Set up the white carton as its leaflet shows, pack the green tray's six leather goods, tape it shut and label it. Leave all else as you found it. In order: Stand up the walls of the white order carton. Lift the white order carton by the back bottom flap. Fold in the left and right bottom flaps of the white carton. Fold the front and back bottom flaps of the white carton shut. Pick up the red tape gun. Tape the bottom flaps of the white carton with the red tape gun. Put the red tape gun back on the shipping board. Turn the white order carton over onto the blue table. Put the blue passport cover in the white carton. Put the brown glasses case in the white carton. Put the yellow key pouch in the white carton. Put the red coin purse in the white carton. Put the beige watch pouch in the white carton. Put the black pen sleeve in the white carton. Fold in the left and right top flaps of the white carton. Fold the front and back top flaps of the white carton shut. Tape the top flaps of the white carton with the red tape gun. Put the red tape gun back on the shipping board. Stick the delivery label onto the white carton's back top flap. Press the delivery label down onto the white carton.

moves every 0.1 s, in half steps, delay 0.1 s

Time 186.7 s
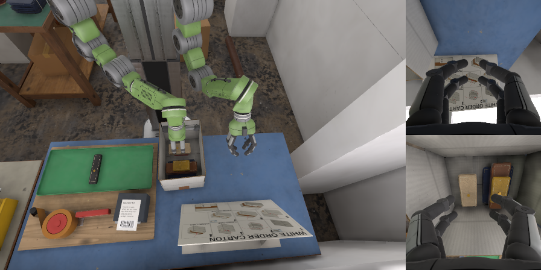C561 R484682342500600500509500400066t518459646i518541646m482540646r482458647e428630393 L548668327513589457599490508020t518518647i518482646m482482646r482518646e508655410

R485430472
R491474491
hold
hold
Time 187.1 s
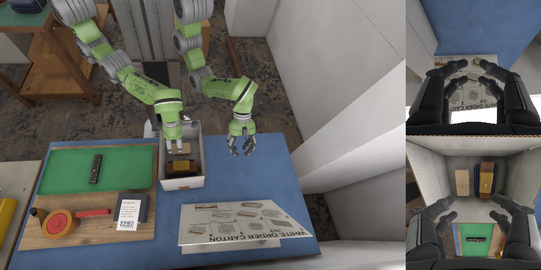C561 R482670337500600500512500401066t518459646i518541646m482541646r482458647e429625390 L548668327513589457599490508020t518518647i518482646m482482646r482518646e508655410

hold
hold
R446490483500478500500t500505501i500495501m500495501r500505500
R393484464500456500500
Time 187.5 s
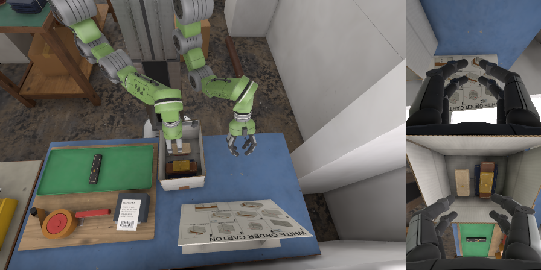C561 R479669336500600500518500402064t518460646i518540646m482540646r482459647e427625390 L549668327513589457599490508020t518518647i518482646m482482646r482518646e508655410

R367488457500446500500t500505500i500495500m500495500r500505499e442520501
R362500462500444500500t500504500i500496500m500496500r500505500e446532501 Le501496502
R366516469501444502500t500503499i500496499m500496499
R370530476499444503500t500507499i500491499m500491499r500509499
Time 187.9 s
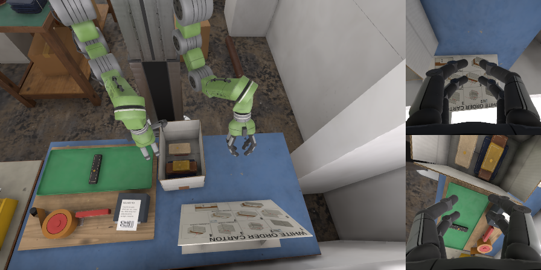C561 R451669327501600500555499416052t518466647i518534647m482534647r482465647e415631391 L548668327513589457599490508020t518518647i518482646m482482646r482518646e508654410

R376548484499444503500t500501500i500498500m500498500r500502500
R382558490499444503500i500501500m500501500e458544522
R382564494499444503500e461532525
R383564496501446502500r500498500
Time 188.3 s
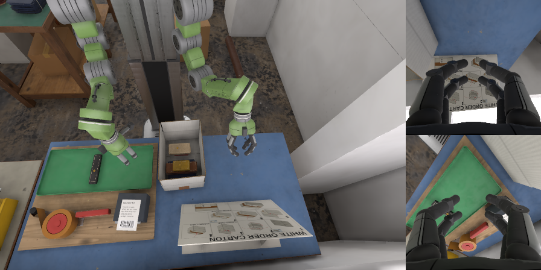C561 R426680324500600500584500445049t518467646i518532646m482532646r482468647e405639395 L548668327513589457599490508020t518518647i518482646m482482646r482518646e508655410

R384566495500446500500r500499500
R386566494498446501500
R386564494498446501500
R389562495499448503500
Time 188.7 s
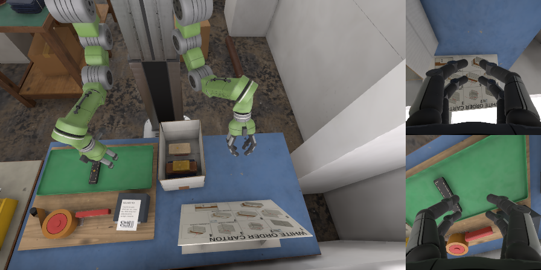C561 R402694322501600500598499481050t518467647i518533646m482532646r482467647e399649397 L548668327513589457599490508020t518518647i518482646m482482646r482518646e508655410

R403554497499454503500
R427540498498464501500
R459522499498480501500
hold
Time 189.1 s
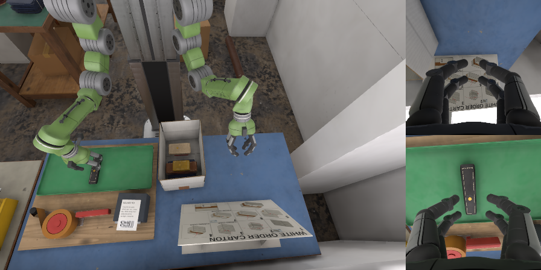C561 R386704321501600500600499507050t518467647i518533646m482532646r482467647e395655396 L548668327513589457599490508020t518518647i518482646m482482646r482518646e508655410

R499498503
hold
R501502502
R500526500
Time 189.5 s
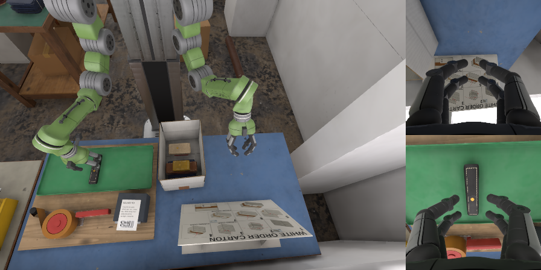C561 R386703321500600500600500507050t518467647i518533646m482532646r482467647e395655397 L548668327513589457599490508020t518518647i518482646m482482646r482518646e508655410

R498552501499500503500
R496558502
R499552503
R501544502
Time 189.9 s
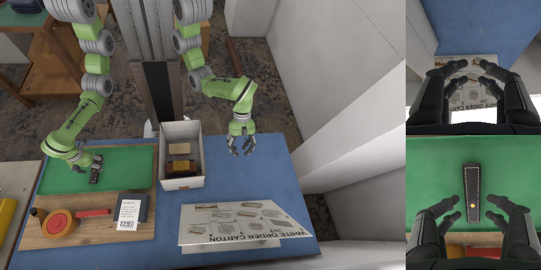C561 R385715321499600500600501507050t518467647i518533646m482532646r482467647e395659397 L548668327513589457599490508020t518518647i518482646m482482646r482518646e508655410

R499536503
R499520503
hold
Ri500501501m500501501
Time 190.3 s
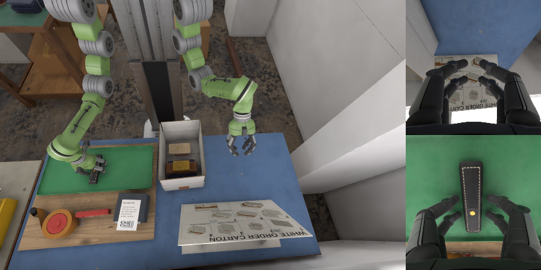C561 R385720321499600500600501507049t518467647i518532646m482532646r482467647e395660398 L548668327513589457599490508020t518518647i518482646m482482646r482518646e508655410

hold
Rt500503500i500498501m500498501r500503500
Rt500505500i500495500m500495500r500505500
Rt500505500r500505500
Rt500505500i500495500m500495500r500505500
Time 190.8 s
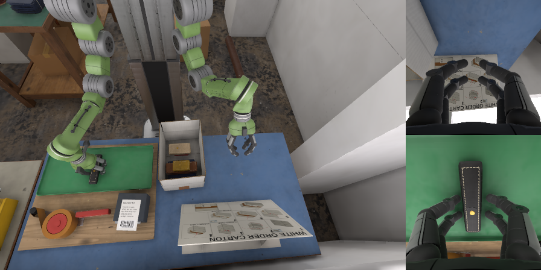C561 R386720321499600500600501507044t518471647i518530647m482530647r482470647e395660398 L548668327513589457599490508020t518518647i518482646m482482646r482518646e508655410

Rt500505500i500495500m500495500r500505500
Rt500505500i500495500m500495500r500505500
Rt500505500i500495500m500495500r500505500
Rt500501500i500499500m500495500r500505500
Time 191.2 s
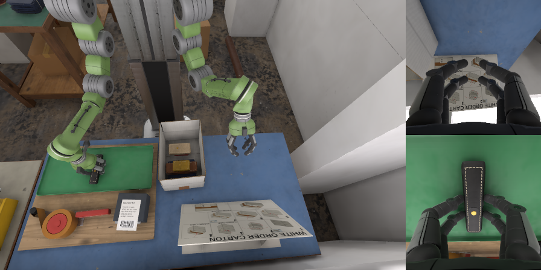C561 R386720321499600500600501507034t518477647i518526647m482526647r482476647e395660398 L548668327513589457599490508020t518518647i518482646m482482646r482518646e508655410

Rt500502499i500496499m500496499r500504499
Rt500506498i500490497m500490497r500508497
Rt500510497i500486496m500486496r500513496
Rr500513496
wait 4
R499480503
R499456503
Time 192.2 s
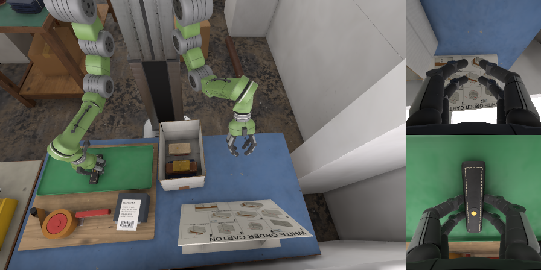C561 R386720321499600500600501507031t518478646i518525646m482525646r482477646e395660398 L548668327513589457599490508020t518518647i518482646m482482646r482518646e508655410

R505430502500502500500e501486493
R517416502500506500500e504482491
R550410501500522500500
R585412503500536500500
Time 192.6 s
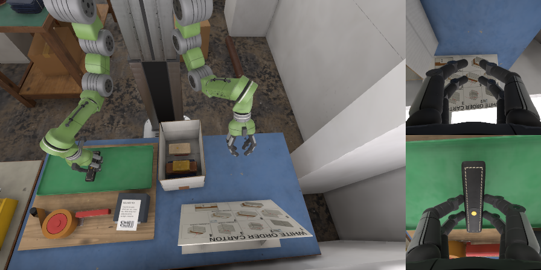C561 R388705321499600499600501504031t518478646i518525646m482524646r482477646e397655397 L548668327513589457599490508020t518518647i518482646m482482646r482518646e508654410

R608418504502544499500
R617420504502548499500
R621422502501552497500
R619422503501552497500
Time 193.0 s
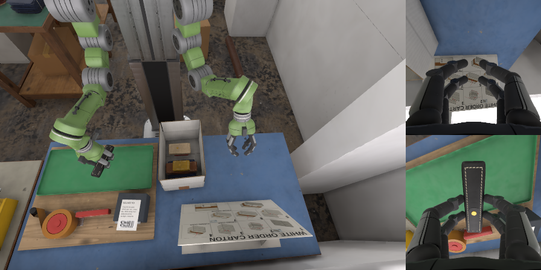C561 R411687322498600499596501471031t518478646i518525646m482524646r482477646e403644395 L548668327513589457599490509020t518518647i518482646m482482646r482518646e508654410

R620422505501550497500
R621426507499552498500
R626440515499556498500e544446481 Le500502500
R628456525501558497500e548462484 Le502504499
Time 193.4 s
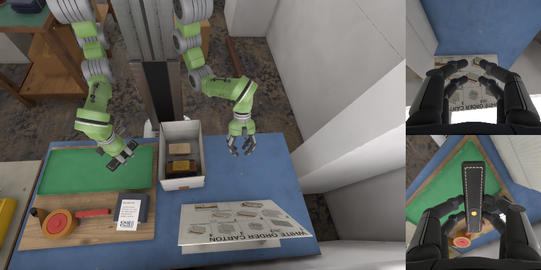C561 R436672323498600499578501437031t518478646i518525646m482524646r482477646e411631391 L548668327513589457599490509020t518518647i518482646m482482646r482518646e508655410

R631476535501560497500e553480488
R633492543499564498500e554484494 Le501504497
R633500547499566498500
R627506548499564498500
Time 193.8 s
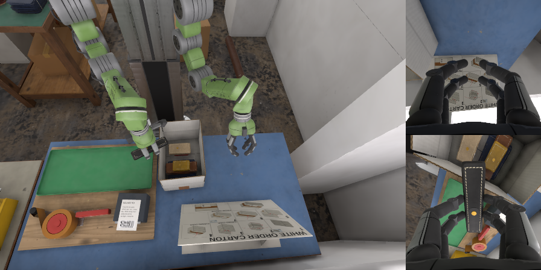C561 R464668330498600500543501410031t518478646i518525646m482524646r482477646e423626390 L548668327513589457599490508020t518518647i518482646m482482646r482518646e508655410

R606532551499552498500
R576562550498538496500
R537590548498522496500
R505608545
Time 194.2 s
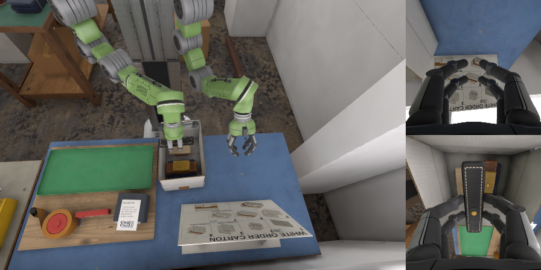C561 R485677340498600500510500400031t518478646i518525646m482524646r482477646e429628393 L549668327513589457599490508020t518518647i518482646m482482646r482518646e508655410

R493616542
R492612536 Le499494503
R496594522
R497576508
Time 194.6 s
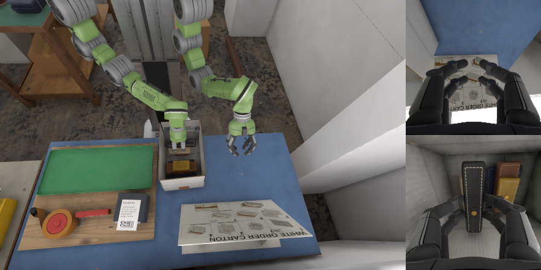C561 R484698348499600500508500400031t518478646i518525646m482524646r482477646e426637397 L548668327513589457599490508020t518518647i518482646m482482646r482518646e508655410

R499550503e500528500
R496532502
R496514502
hold
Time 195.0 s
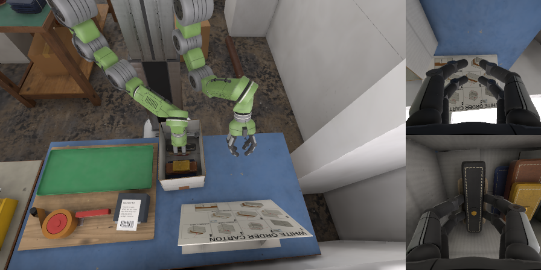C561 R485710348499600500508500400031t518478646i518525646m482525646r482477646e425643398 L549668327513589457599490508020t518518647i518482646m482482646r482518646e508655410

hold
hold
Rt500506498i500490498m500490497r500509497
Rt500502499i500497499m500497499r500503499
Rt500499500i500501500m500501500r500499500
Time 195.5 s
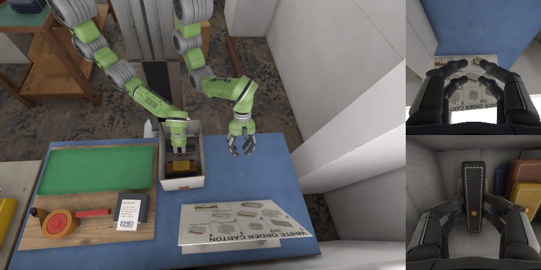C561 R484711348500600499508500400032t518478646i518525646m482525646r482477646e425643398 L548668327513589457599490508020t518518647i518482646m482482646r482518646e508655410

Rt500499500i500501500m500501500r500499500
Rt500498500i500501500m500501500r500498500
Rt500497500i500502500m500502500r500497500
Rt500493500i500506500m500506500r500493500
Rt500491500i500508500m500507500r500491500
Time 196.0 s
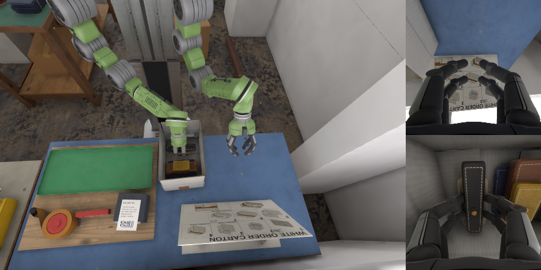C561 R484711348500600499508499400037t518475646i518528646m482527646r482475646e425643398 L548668327513589457599490508020t518518647i518482646m482482646r482518646e508655410

Rm500507500r500491500
Rt500498500i500501500m500501500r500492501
Ri500498500r500498501
Rr500502500
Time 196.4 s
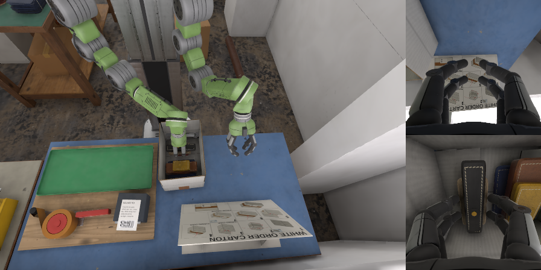C561 R484711348499600499508500400050t518467646i518534646m482533646r482466646e425643398 L548668327513589457599490508020t518518647i518482646m482482646r482518646e508655410

R498494501t500502500i500497500m500497500
R498476501t500506500i500492499m500491499r500508499
R498452501t500507499i500491498m500490498r500509498
R500426496t500499501i500502501m500502501r500499501
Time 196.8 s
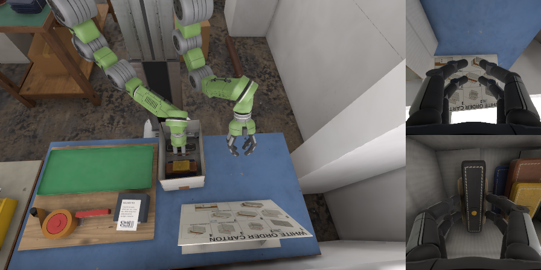C561 R484708348499600499508499400041t518471646i518528646m482527646r482471646e425642398 L548668327513589457599490508020t518518647i518482646m482482646r482518646e508655410

R501410488m500506501r500496501
R500404479
R500402470t500498500i500502500
R503402467
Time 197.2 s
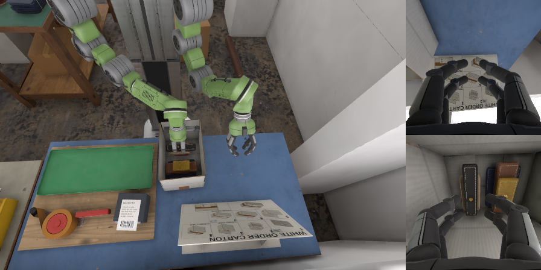C561 R485689345500600499508499400046t518469647i518531647m482531646r482469646e427632395 L548668327513589457599490508020t518518647i518482646m482482646r482518646e508655410

R501406468
R499420473
R499438480
R500464491
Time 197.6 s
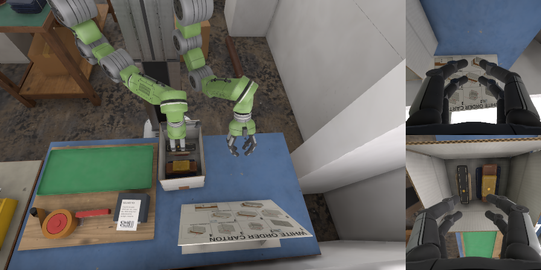C561 R485671338499600499508499400047t518468647i518531647m482531646r482469646e430622390 L549668327513589457599490508020t518518647i518482646m482482646r482518646e508655410

hold
hold
hold
hold
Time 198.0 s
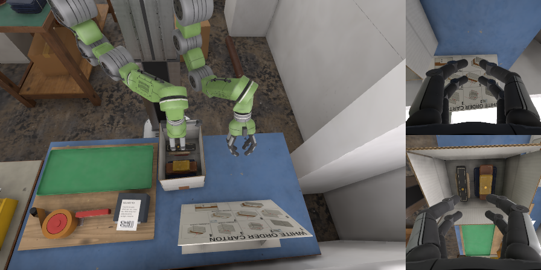C561 R486668337499600499508499400047t518468647i518531647m482531646r482469646e431621390 L548668327513589457599490508020t518518647i518482646m482482646r482518646e508655410

R496500502
hold
R495500503
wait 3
R469496492502500495500t500495500i500506500m500506500r500494500
